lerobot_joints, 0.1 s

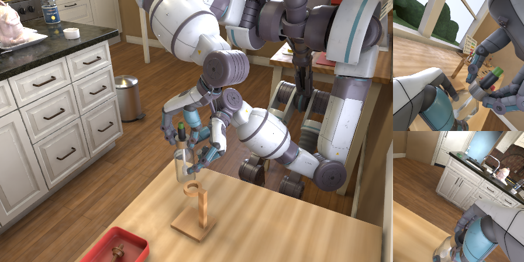R joints 147 21 -118 108 96 -101 161, 666 -74 145, 1 1 -100, 13 -99 -1, 32, tips 21 31 153, 31 83 154, 5 85 154. L joints 49 7 -51 125 -42 -96 124, 654 -69 62, 79 -39 -46, -43 -90 4, 32, tips 21 -22 153, 22 -93 154, 9 -55 79. Torso joints 386. Base. Camera 1212 386 636, -67 -50 -54, -59 80 -1
{"right_j1.pos": 147.1, "right_j2.pos": 21.3, "right_j3.pos": -118.3, "right_j4.pos": 108.2, "right_j5.pos": 96.1, "right_j6.pos": -100.5, "right_j7.pos": 160.8, "right_grip.pos": 27, "right_thumb_x.pos": 21.2, "right_thumb_y.pos": 31.3, "right_thumb_z.pos": 152.7, "right_index_x.pos": 30.8, "right_index_y.pos": 83.3, "right_index_z.pos": 154.2, "right_middle_x.pos": 5.4, "right_middle_y.pos": 84.8, "right_middle_z.pos": 154.4, "left_j1.pos": 48.8, "left_j2.pos": 6.7, "left_j3.pos": -51.3, "left_j4.pos": 125.0, "left_j5.pos": -41.8, "left_j6.pos": -96.2, "left_j7.pos": 124.3, "left_grip.pos": 27, "left_thumb_x.pos": 20.6, "left_thumb_y.pos": -21.6, "left_thumb_z.pos": 153.1, "left_index_x.pos": 21.5, "left_index_y.pos": -92.9, "left_index_z.pos": 154.5, "left_middle_x.pos": 9.0, "left_middle_y.pos": -55.1, "left_middle_z.pos": 78.8, "t1.pos": 385.6, "forward.pos": 0.0, "left.pos": 0.0, "turn_left.pos": 0.0}

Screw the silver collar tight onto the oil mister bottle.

{"right_j1.pos": 148.8, "right_j2.pos": 17.6, "right_j3.pos": -122.4, "right_j4.pos": 102.1, "right_j5.pos": 108.2, "right_j6.pos": -100.7, "right_j7.pos": 172.1, "right_grip.pos": 15, "right_thumb_x.pos": 22.4, "right_thumb_y.pos": 50.9, "right_thumb_z.pos": 147.7, "right_index_x.pos": 29.9, "right_index_y.pos": 71.1, "right_index_z.pos": 151.0, "right_middle_x.pos": 6.3, "right_middle_y.pos": 76.9, "right_middle_z.pos": 152.1, "left_j1.pos": 48.6, "left_j2.pos": 6.7, "left_j3.pos": -51.1, "left_j4.pos": 125.1, "left_j5.pos": -41.7, "left_j6.pos": -96.2, "left_j7.pos": 124.4, "left_grip.pos": 14, "left_thumb_x.pos": 24.3, "left_thumb_y.pos": -57.1, "left_thumb_z.pos": 144.1, "left_index_x.pos": 26.5, "left_index_y.pos": -59.3, "left_index_z.pos": 145.4, "left_middle_x.pos": 9.0, "left_middle_y.pos": -55.1, "left_middle_z.pos": 78.7, "t1.pos": 385.6, "forward.pos": 0.2, "left.pos": 0.1, "turn_left.pos": 0.0}
